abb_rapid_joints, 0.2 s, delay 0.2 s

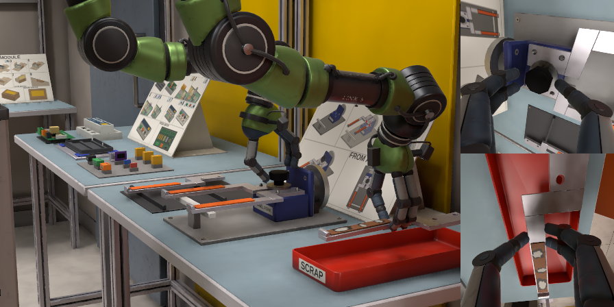R joints 6 18 65 38 -84 82, 574 -210 80, 3 -4 -100, -6 -100 4, 20, tips 0 -19 144, 12 18 146, -12 18 146. L joints -11 14 76 3 -109 10, 564 135 113, 37 0 -93, -93 2 -37, 51, tips 0 35 146, 12 -34 147, -12 -33 146. Torso joints 845. Base. Camera -311 -1164 439, 50 85 -18, 86 -51 -1
T_ROB_R: MoveAbsJ [6.0,17.6,64.5,38.1,-83.9,82.0], vmax, fine, tool0;
T_ROB_R: g_MoveTo 19.8;
T_ROB_R: Set_thumb [0.0,-19.2,144.4];
T_ROB_R: Set_index [11.5,17.6,145.7];
T_ROB_R: Set_middle [-11.5,17.7,145.7];
T_ROB_L: MoveAbsJ [-10.6,14.4,75.9,2.8,-108.5,10.1], vmax, fine, tool0;
T_ROB_L: g_MoveTo 51.0;
T_ROB_L: Set_thumb [0.0,34.7,145.6];
T_ROB_L: Set_index [11.5,-33.7,146.9];
T_ROB_L: Set_middle [-11.5,-33.0,146.1];
Set_torso [845.0];
Set_base [0.0,0.0,0.0];

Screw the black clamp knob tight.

T_ROB_R: MoveAbsJ [6.0,17.5,64.7,38.0,-84.0,82.1], vmax, fine, tool0;
T_ROB_R: g_MoveTo 5.2;
T_ROB_R: Set_thumb [0.0,-7.1,140.2];
T_ROB_R: Set_index [11.5,5.1,140.9];
T_ROB_R: Set_middle [-11.5,5.2,141.0];
T_ROB_L: MoveAbsJ [-11.4,16.8,72.2,19.1,-94.8,72.6], vmax, fine, tool0;
T_ROB_L: g_MoveTo 50.9;
T_ROB_L: Set_thumb [0.0,35.1,145.7];
T_ROB_L: Set_index [11.5,-33.6,147.0];
T_ROB_L: Set_middle [-11.5,-33.2,146.1];
Set_base [-0.1,-0.1,0.0];
